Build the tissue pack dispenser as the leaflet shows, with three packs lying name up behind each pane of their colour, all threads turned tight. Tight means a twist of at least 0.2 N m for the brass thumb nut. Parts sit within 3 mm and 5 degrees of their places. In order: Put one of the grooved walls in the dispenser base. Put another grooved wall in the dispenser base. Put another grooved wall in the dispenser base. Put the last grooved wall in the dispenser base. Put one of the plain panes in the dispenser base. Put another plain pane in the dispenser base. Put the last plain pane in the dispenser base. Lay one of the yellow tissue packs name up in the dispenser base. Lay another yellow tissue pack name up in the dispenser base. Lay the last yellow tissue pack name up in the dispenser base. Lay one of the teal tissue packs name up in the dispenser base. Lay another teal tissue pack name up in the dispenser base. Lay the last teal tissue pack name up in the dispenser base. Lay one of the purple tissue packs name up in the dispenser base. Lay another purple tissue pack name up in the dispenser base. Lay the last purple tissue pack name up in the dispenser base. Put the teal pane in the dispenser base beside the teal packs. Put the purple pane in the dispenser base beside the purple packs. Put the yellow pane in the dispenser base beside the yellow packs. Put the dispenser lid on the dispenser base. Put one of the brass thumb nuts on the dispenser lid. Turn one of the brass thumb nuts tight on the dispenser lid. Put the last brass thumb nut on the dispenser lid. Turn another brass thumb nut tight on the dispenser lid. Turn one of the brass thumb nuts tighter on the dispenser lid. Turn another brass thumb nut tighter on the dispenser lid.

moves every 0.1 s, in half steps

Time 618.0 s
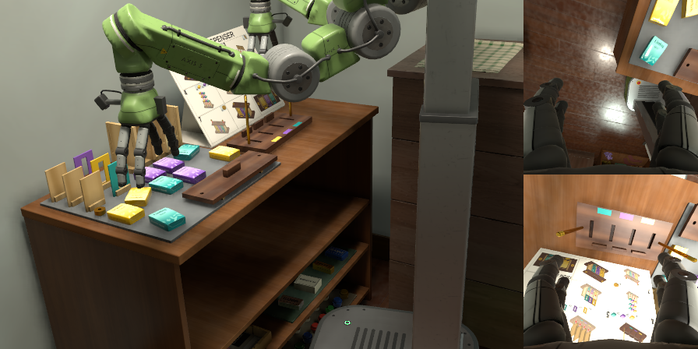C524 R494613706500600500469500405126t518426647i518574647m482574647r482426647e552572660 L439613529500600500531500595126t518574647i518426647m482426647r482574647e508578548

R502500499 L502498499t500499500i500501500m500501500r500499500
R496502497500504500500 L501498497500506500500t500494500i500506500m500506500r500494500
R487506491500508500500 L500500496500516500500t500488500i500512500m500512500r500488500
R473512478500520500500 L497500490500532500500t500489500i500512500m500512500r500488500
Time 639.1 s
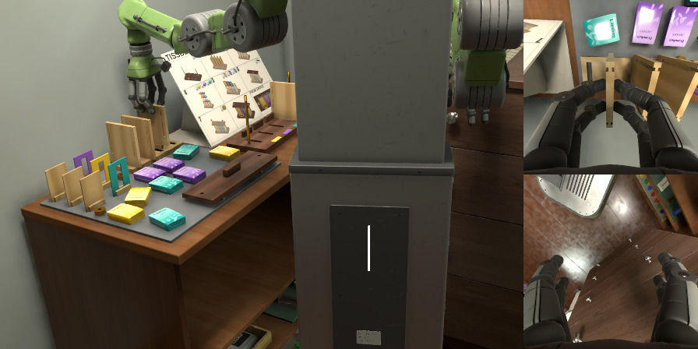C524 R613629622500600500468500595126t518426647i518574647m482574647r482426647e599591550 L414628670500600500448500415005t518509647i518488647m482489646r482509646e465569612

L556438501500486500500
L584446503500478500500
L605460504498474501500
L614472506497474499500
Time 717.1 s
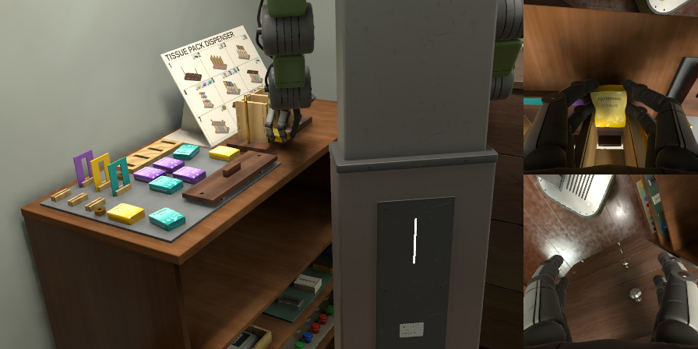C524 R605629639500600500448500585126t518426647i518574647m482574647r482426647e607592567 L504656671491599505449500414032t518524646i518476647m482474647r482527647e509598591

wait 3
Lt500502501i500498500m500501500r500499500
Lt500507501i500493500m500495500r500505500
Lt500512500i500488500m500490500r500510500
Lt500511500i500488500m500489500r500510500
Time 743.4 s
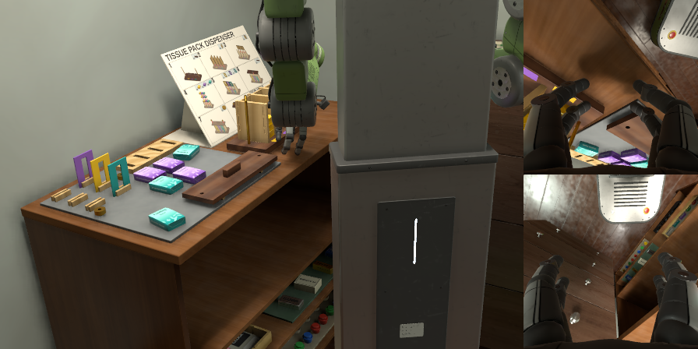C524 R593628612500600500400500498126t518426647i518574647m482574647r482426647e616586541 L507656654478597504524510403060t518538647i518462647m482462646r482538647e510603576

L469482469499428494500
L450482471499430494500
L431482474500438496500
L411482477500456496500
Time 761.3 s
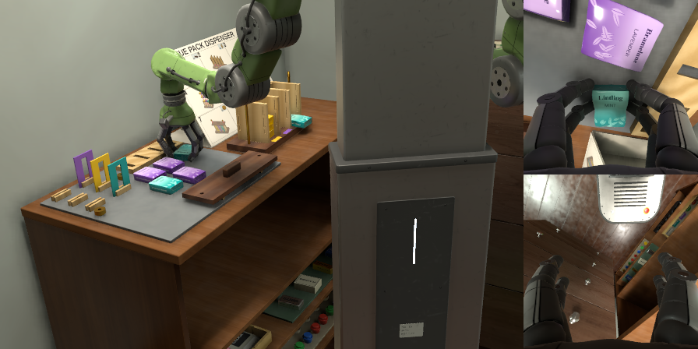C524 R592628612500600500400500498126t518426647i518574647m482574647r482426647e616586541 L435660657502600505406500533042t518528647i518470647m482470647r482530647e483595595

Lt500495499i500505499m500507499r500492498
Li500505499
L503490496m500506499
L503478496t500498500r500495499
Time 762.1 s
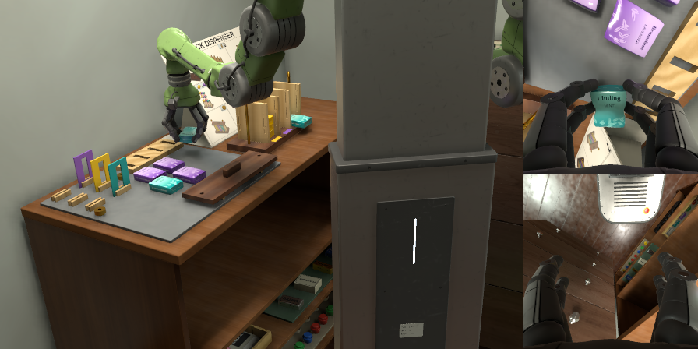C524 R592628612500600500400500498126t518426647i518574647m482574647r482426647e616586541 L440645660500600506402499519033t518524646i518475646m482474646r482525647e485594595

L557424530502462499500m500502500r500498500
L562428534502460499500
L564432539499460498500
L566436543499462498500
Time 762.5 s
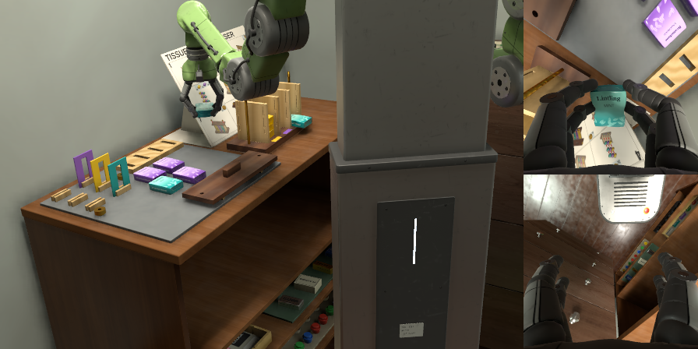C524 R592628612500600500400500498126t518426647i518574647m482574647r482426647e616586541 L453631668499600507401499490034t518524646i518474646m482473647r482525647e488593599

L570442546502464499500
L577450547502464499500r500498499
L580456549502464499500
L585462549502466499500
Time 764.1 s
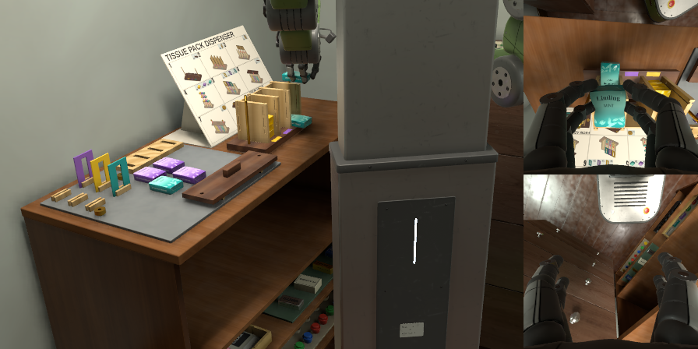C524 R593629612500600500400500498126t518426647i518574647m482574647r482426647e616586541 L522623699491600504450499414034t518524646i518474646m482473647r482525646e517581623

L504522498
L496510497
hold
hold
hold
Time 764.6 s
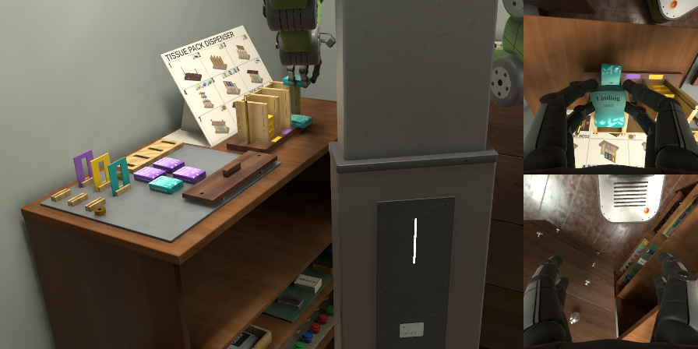C524 R592628612500600500400500498126t518426647i518574647m482574647r482426647e616586541 L522625699492600505450500414034t518524646i518474646m482473647r482525646e517582622

hold
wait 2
L496498497
hold
hold
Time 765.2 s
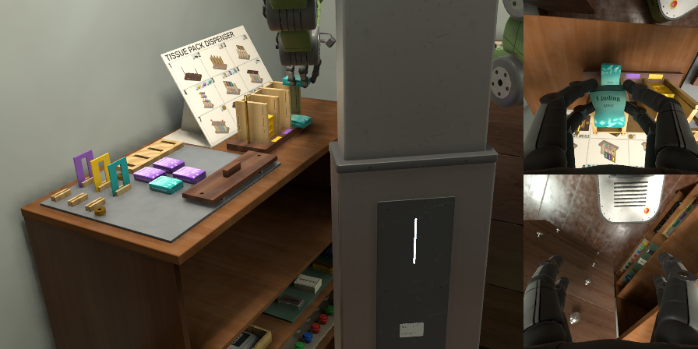C524 R592628612500600500400500498126t518426647i518574647m482574647r482426647e616586541 L522625699492600505450500414034t518524646i518474646m482473647r482525646e517582622

hold
L499508498
L499522498500502500500
L499540498
L497554499
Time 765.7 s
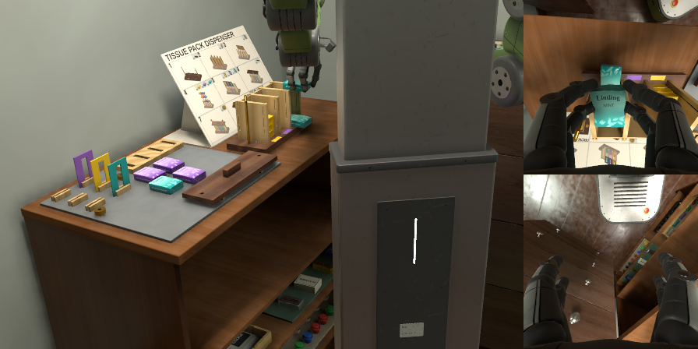C524 R592628612500600500400500498126t518426647i518574647m482574647r482426647e616586541 L522629699492600505449500414034t518524646i518474646m482473647r482525646e516583621

L496566497
L499570498
L499566498
L499554498
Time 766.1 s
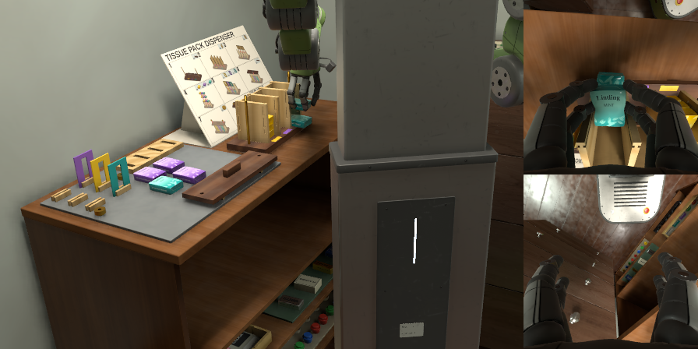C524 R592628612500600500400500498126t518426647i518574647m482574647r482426647e616586541 L521642699492600504449499414034t518524646i518474646m482473647r482525646e516584620

L499538498
L499524498
L499510498
hold
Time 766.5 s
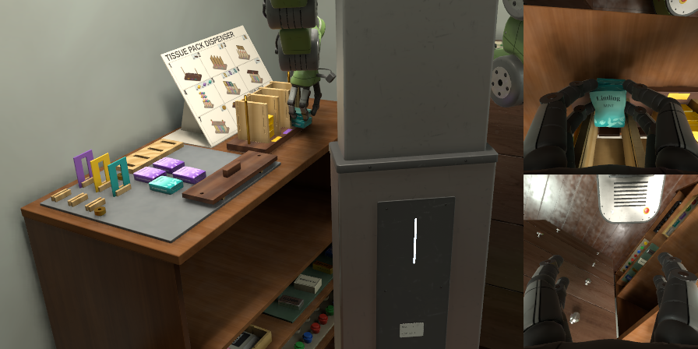C524 R592628612500600500400500498126t518426647i518574647m482574647r482426647e616586541 L521650699492600505449500414034t518524646i518474646m482473647r482525646e516584620

hold
hold
Lt500501501i500498501m500501500r500499500
Lt500507501i500494501m500496500r500505500
Lt500512500i500490500m500491500r500511500
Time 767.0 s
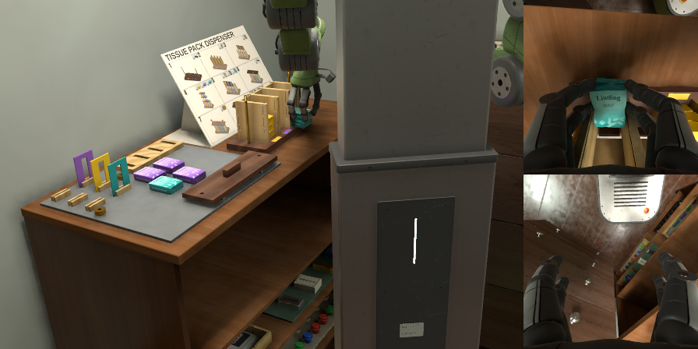C524 R592628612500600500400500498126t518426647i518574647m482574647r482426647e616586541 L521650699492600505449500414041t518528647i518471647m482471647r482528647e516584620

Lt500512500i500489500m500490500r500511500
Lm500492500r500509500
Li500496500r500504500
Lm500498500r500502500
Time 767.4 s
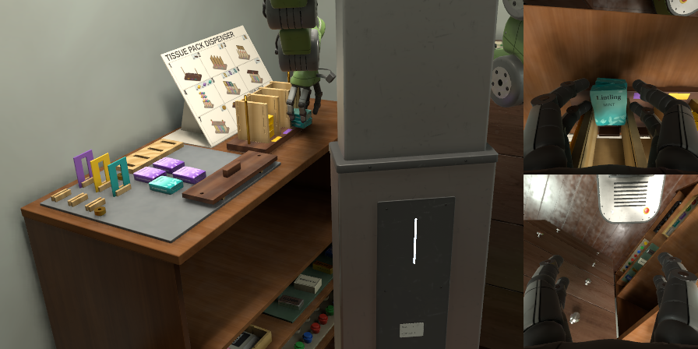C524 R592628612500600500400500498126t518426647i518574647m482574647r482426647e616586541 L521650699492600505449500414059t518537647i518462647m482462647r482537647e516584620

hold
L501490497
L501476497
L498464487500504500500
L494456465500510500500
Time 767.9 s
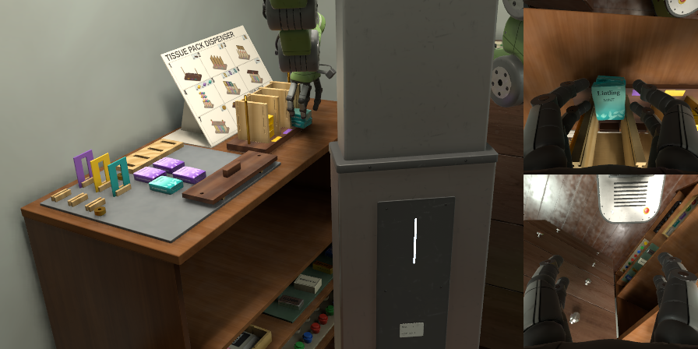C524 R592629612500600500400500498126t518426647i518574647m482574647r482426647e616586541 L521646699492600505448500415060t518538647i518462647m482462647r482538647e516585619

L487462437500518500500
L480472410499526498500
L469486393497534499500
L461494390497538499500
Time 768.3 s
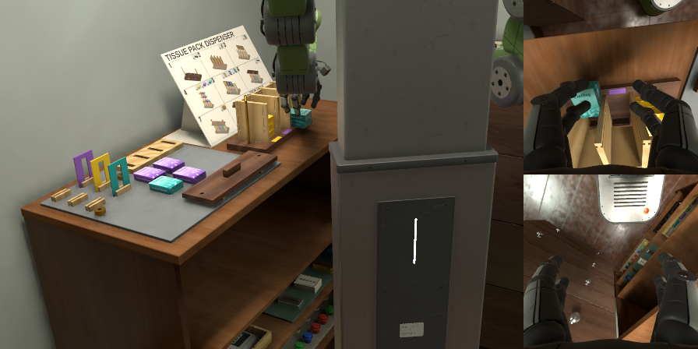C524 R593629612500600500400500498126t518426647i518574647m482574647r482426647e616586541 L518640685493600507436501423060t518538647i518462647m482462647r482538647e513595603

L451502397497540499500
L439508405496542500500
L423512418496542502500
L410514431498542501500
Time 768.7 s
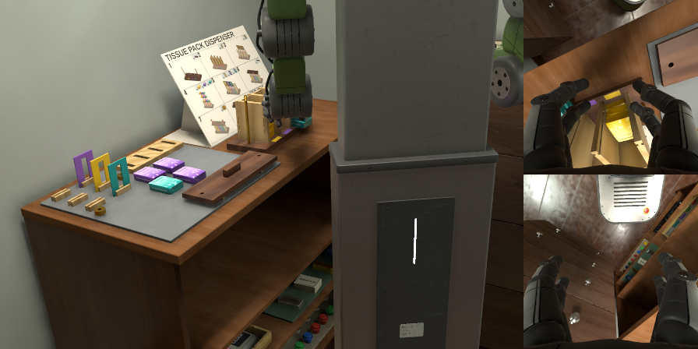C524 R592628612500600500400500498126t518426647i518574647m482574647r482426647e616586541 L505641662496600508415501448060t518538647i518462647m482462647r482538647e508602584

L400516447498538501500
L393518460496532502500
L387516467496524502500
L386516469498514501500
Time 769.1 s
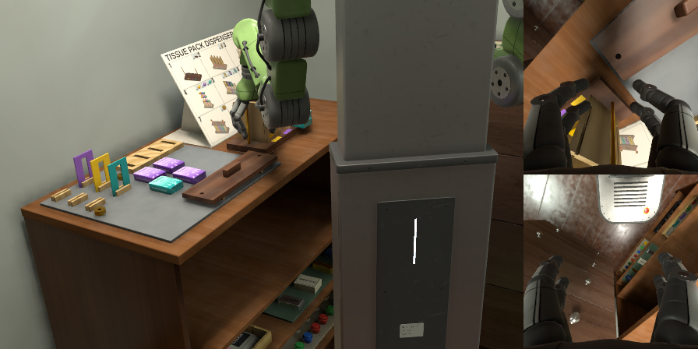C524 R592628612500600500400500498126t518426647i518574647m482574647r482426647e616586541 L483644653498600507405501469060t518538647i518462647m482462647r482538647e505603578

L389514466498502501500
L391512460499490503500
L397510451499476503500
L404508441498464501500
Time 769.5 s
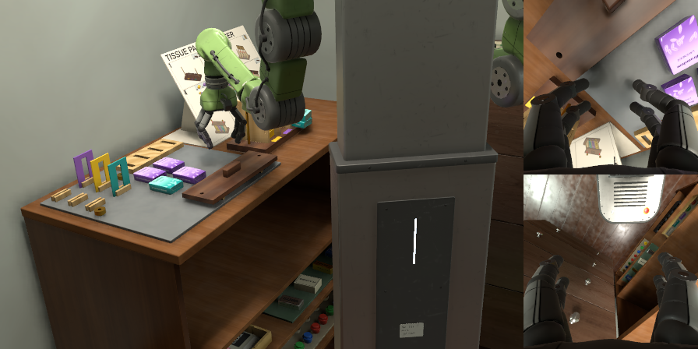C524 R592628612500600500400500498126t518426647i518574647m482574647r482426647e616586541 L463647646498600507406501467060t518538647i518462647m482462647r482538647e501603577

L414508431498454501500
L424508424498448501500
L431508416498448501500
L438508410498450501500
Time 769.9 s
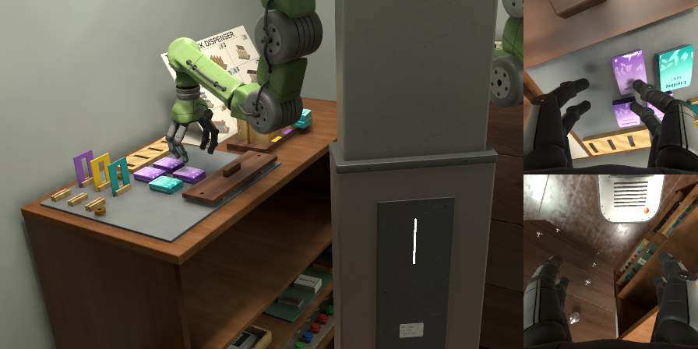C524 R592628612500600500400500498126t518426647i518574647m482574647r482426647e616586541 L444649629497600505424501435060t518538647i518462647m482462647r482538647e499603573

L448514405498454501500
L459518404498464501500
L471518419498476501500
L482514442498488501500
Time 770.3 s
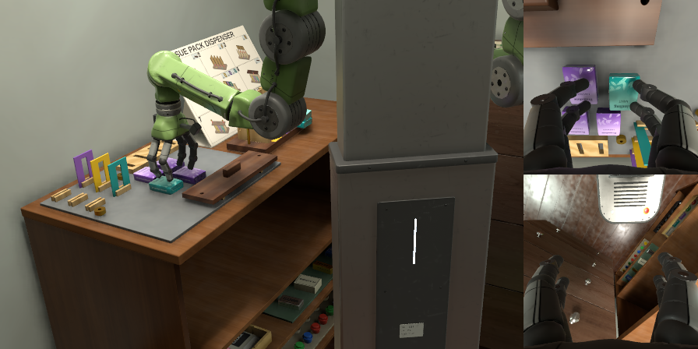C524 R592628612500600500400500498126t518426647i518574647m482574647r482426647e616586541 L435652610496600504444501417060t518538647i518462647m482462647r482538647e502604568

L492510466
L497504486498498501500
hold
hold
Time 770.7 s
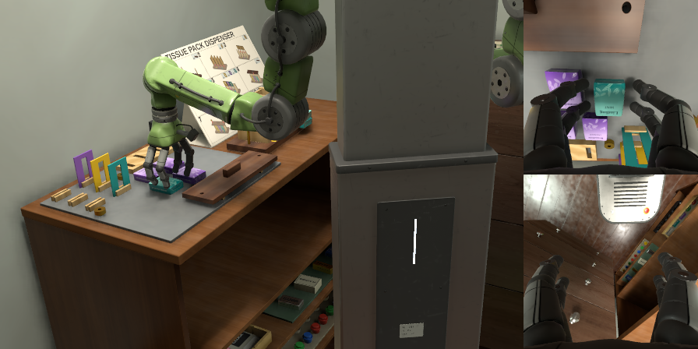C524 R592628612500600500400500498126t518426647i518574647m482574647r482426647e616586541 L434653606496600503446501416060t518538647i518462647m482462647r482538647e503604567

hold
hold
hold
L503500501
hold
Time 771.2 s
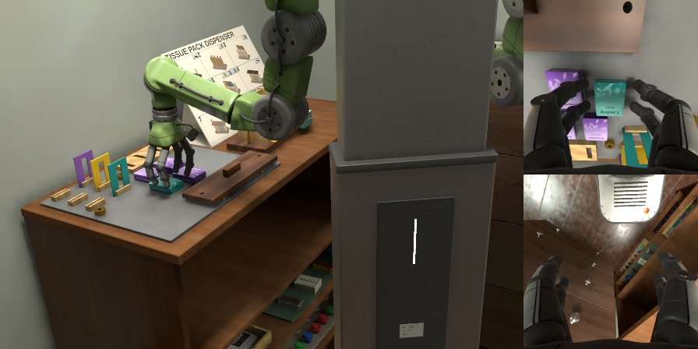C524 R592628612500600500400500498126t518426647i518574647m482574647r482426647e616586541 L434653606496600503446500416060t518538647i518462647m482462647r482538647e503604567

hold
hold
L492494506499500498500t500494500i500506500m500506500r500494500
L482490513496502497500t500488500i500511500m500511500r500489500
L476488519496502496500t500488500i500512500m500512500r500488500
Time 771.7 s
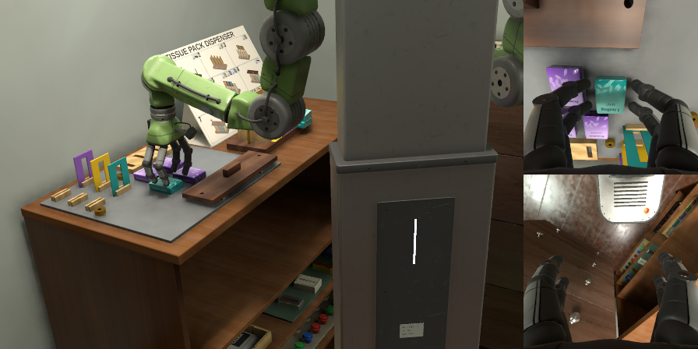C524 R592628612500600500400500498126t518426647i518574647m482574647r482426647e616586541 L432652608497600502446500416050t518532647i518467647m482466647r482533647e500604569

L479490515496500493500t500487500i500512500m500513500r500488500
L487494509t500494500i500507500m500506500r500490500
Lt500495500i500505500m500506500r500495500
L502498499t500498499m500503499
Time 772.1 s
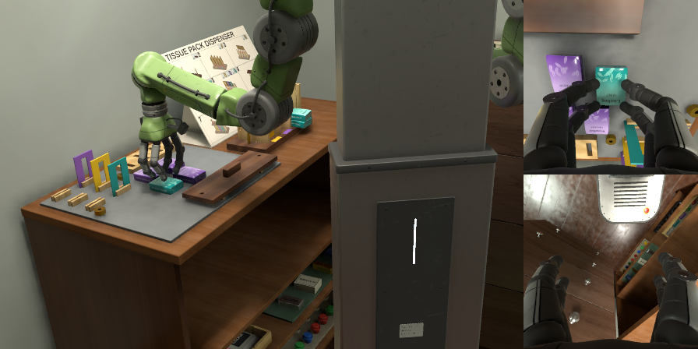C524 R592628612500600500400500498126t518426647i518574647m482574647r482426647e616586541 L429652610500600500446500416028t518521647i518477647m482477647r482522647e495603572

Lt500495498i500506498m500507498r500496498
Lt500499500i500502500m500503500r500498500
Lt500498500i500504499m500503499r500496499
Lt500498500i500503499m500503499r500496499
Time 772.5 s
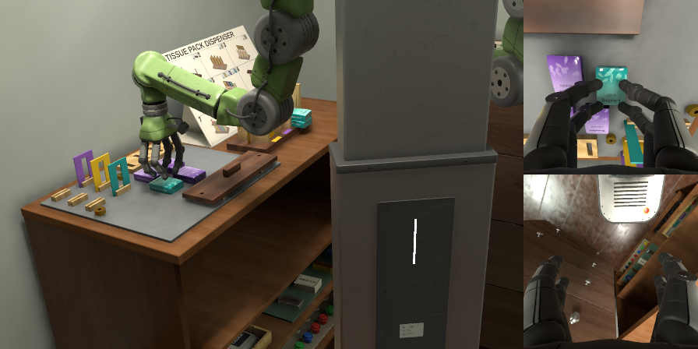C524 R592628612500600500400500498126t518426647i518574647m482574647r482426647e616586541 L429651610500600500446500416021t518518646i518481646m482482646r482519646e495603572

Lt500501500i500500501m500499500r500500501
Li500499501r500502501
Lm500498501
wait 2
L500508500
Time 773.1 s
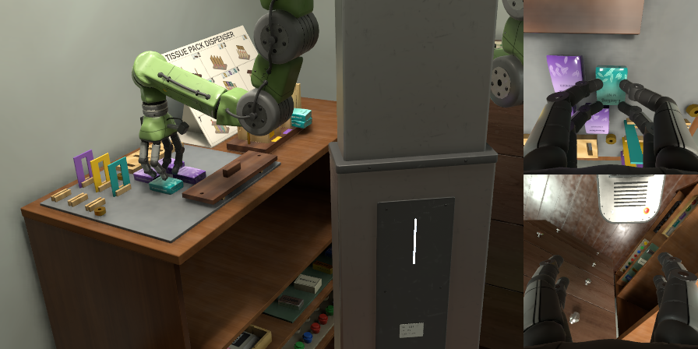C524 R592628612500600500400500498126t518426647i518574647m482574647r482426647e616586541 L429651610500600500446500416022t518519646i518481647m482481646r482519647e495603572

L500516500
L502520499500498500500
L502520499
L501514497
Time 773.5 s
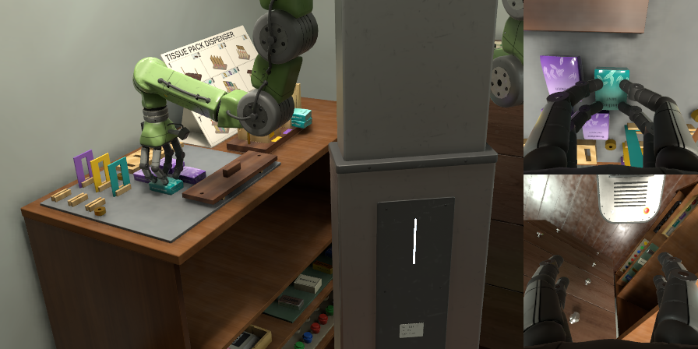C524 R592628612500600500400500498126t518426647i518574647m482574647r482426647e616586541 L429655610500600500446500416022t518519646i518481647m482481646r482519647e495603572

L501506497
L497502490
L491502482
L487502478i500499500
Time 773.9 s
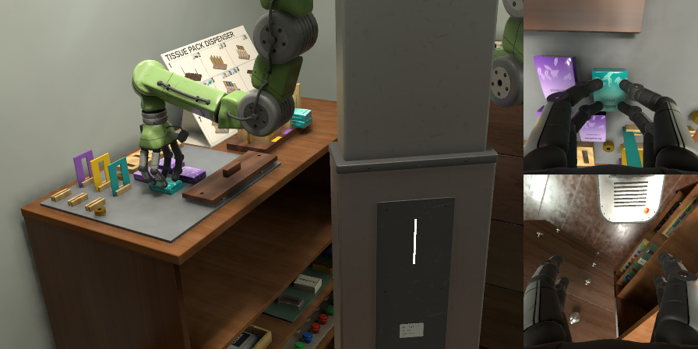C524 R592628612500600500400500498126t518426647i518574647m482574647r482426647e616586541 L429656609500600501446500416022t518519646i518481647m482481646r482519646e495603571

L487500478t500500501
L493500486498500501500
Lm500501500
Li500502499
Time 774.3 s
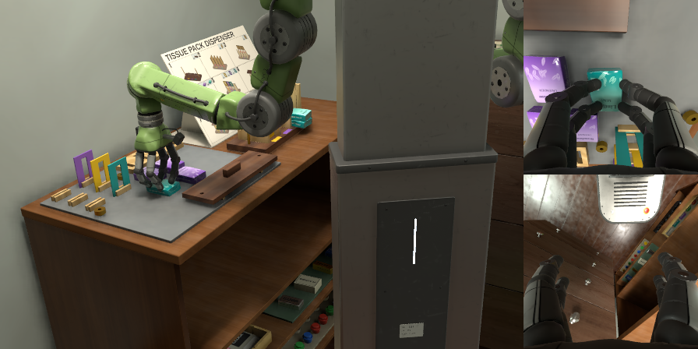C524 R592628612500600500400500498126t518426647i518574647m482574647r482426647e616586541 L427656605500600500446500416024t518519647i518479647m482480647r482519647e495603571

hold
hold
L499488498t500505499i500497500m500496500r500505500
L501476497t500511499i500490500m500489500r500511500
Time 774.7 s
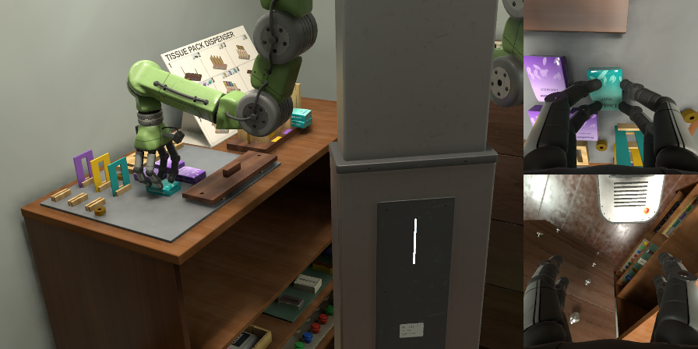C524 R592628612500600500400500498126t518426647i518574647m482574647r482426647e616586541 L426655605500600500446500416027t518522647i518479646m482478647r482521647e495603571

L511474495501500502500t500516500i500482500m500481500r500516500
L523480493503500505500t500514500r500515500
L530496492505500506500m500491500
L527506491505500506500i500496500
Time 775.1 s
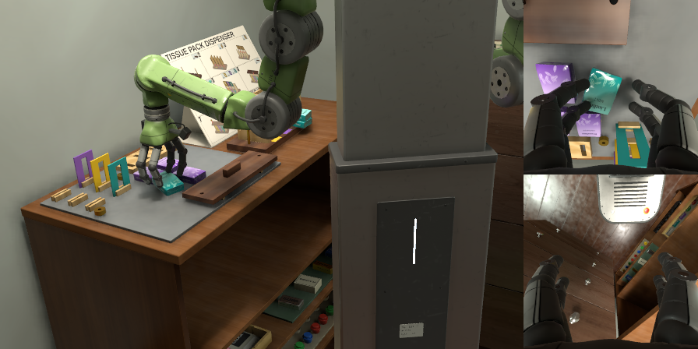C524 R592628612500600500400500498126t518426647i518574647m482574647r482426647e616586541 L431652604496600502446500416058t518537647i518463646m482462647r482537647e499604569

L517508494
hold
hold
hold
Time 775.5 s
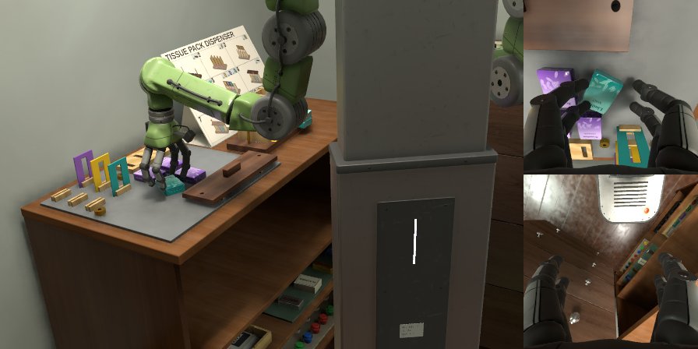C524 R592628612500600500400500498126t518426647i518574647m482574647r482426647e616586541 L432653604495600503446500416060t518538647i518462646m482462647r482538647e502604567

hold
hold
hold
L504496498500508500500
L506492499500516500500
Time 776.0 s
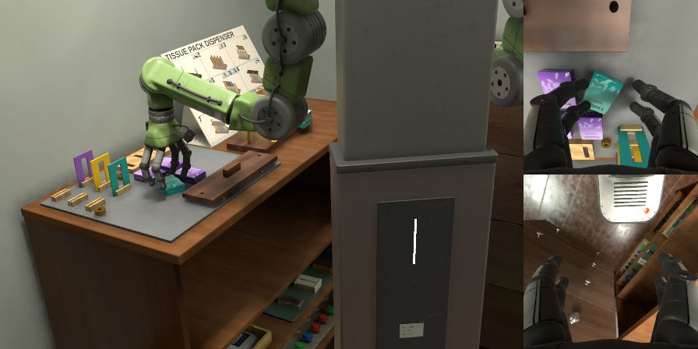C524 R592628612500600500400500498126t518426647i518574647m482574647r482426647e616586541 L432653604496600503443500418060t518538647i518462646m482462647r482538647e502604567

L509494500500528500500
L512498501500536500500
L509502500500532500500
L506504499500522500500
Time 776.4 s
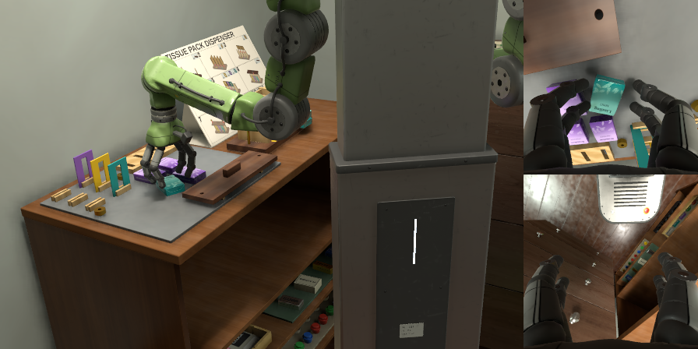C524 R592628612500600500400500498126t518426647i518574647m482574647r482426647e616586541 L434652604497600504427500432060t518538647i518462646m482462647r482538647e503604567

L504504498500512500500
L502502499
hold
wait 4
L502500499500504500500
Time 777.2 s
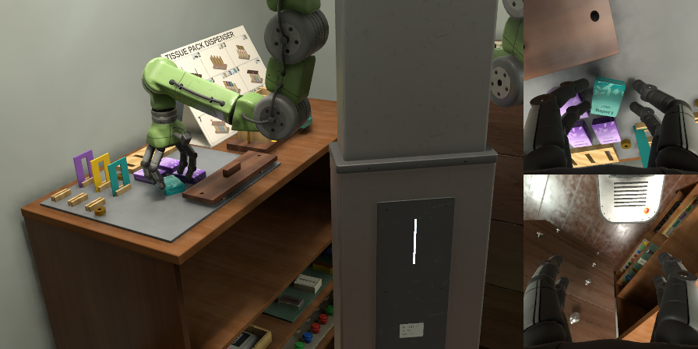C524 R592628612500600500400500498126t518426647i518574647m482574647r482426647e616586541 L434653604497600504424500435060t518538647i518462646m482462647r482538647e504604567

L500502500500510500500
L501504502500514500500
L501504502500518500500
L501510502500518500500
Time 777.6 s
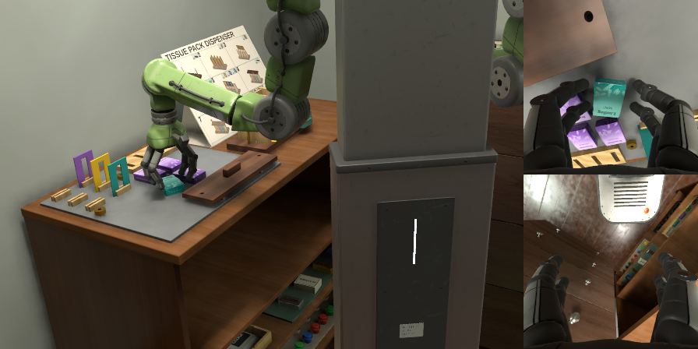C524 R592628612500600500400500498126t518426647i518574647m482574647r482426647e616586541 L434654604497600504420500441060t518538647i518462646m482462647r482538647e503604567

L500518500500516500500
L502526499
L502526499501504502500
L500516500
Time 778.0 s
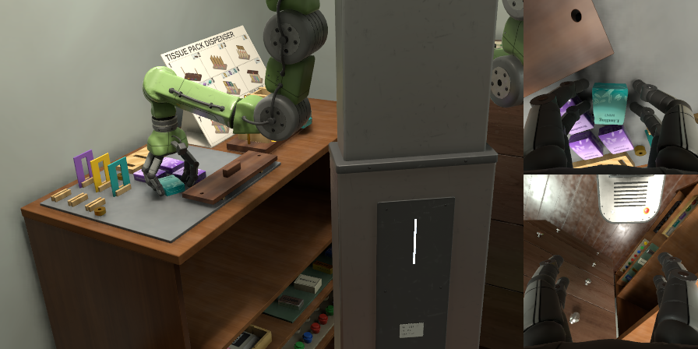C524 R592628612500600500400500498126t518426647i518574647m482574647r482426647e616586541 L434658604498600504414500448060t518538647i518462646m482462647r482538647e504604566

hold
hold
hold
Lt500494500i500506500m500506500r500494500
Lt500490500i500510500m500511500r500490500
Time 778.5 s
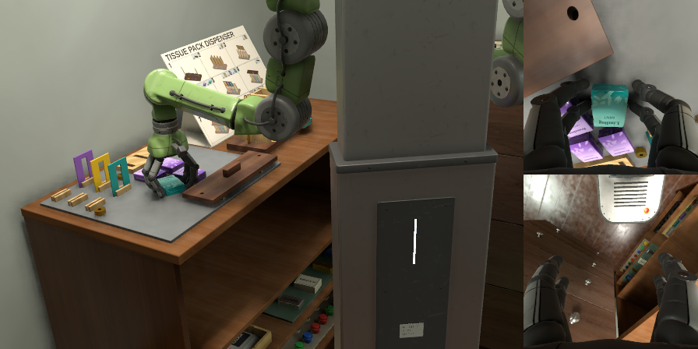C524 R592628612500600500400500498126t518426647i518574647m482574647r482426647e616586541 L434659604497600505414500449058t518537647i518463646m482463647r482537647e504604566

L502500499t500496499i500506499m500506499r500494499
Lt500499500i500501500m500502500r500499500
Lt500497500i500503500m500504500r500496500
Lt500496500i500504500m500506499r500495500
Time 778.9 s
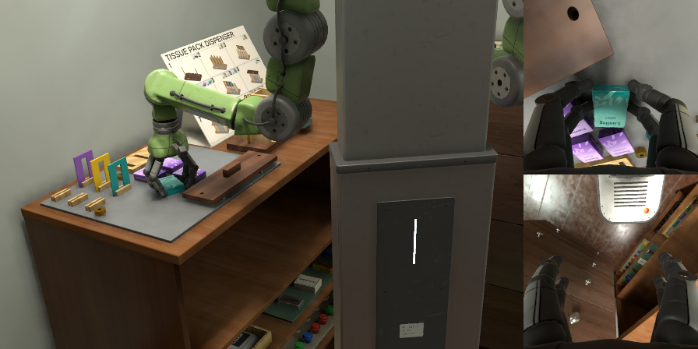C524 R592628612500600500400500498126t518426647i518574647m482574647r482426647e616586541 L434660604497600505414500449044t518530646i518470646m482469647r482531647e504604566

L500490500i500505499r500494499
L500478500t500497500i500505500m500506499r500494499
L503458510500498500500t500497499m500505499
L509438531500494500500i500504499m500505499r500495499
